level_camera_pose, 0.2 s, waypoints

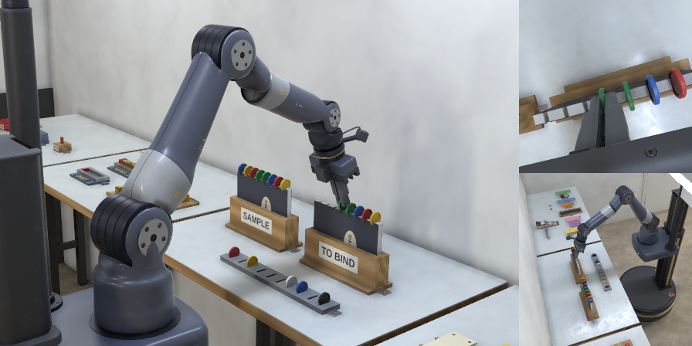R 199 566 1698, 27 93 22, 62 1 -78, 4. Base. Camera 1569, 0 28 96, 100 -1 0
R550641675527593522562501422004 B500500500

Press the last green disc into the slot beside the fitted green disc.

R550643674528593523562501422000
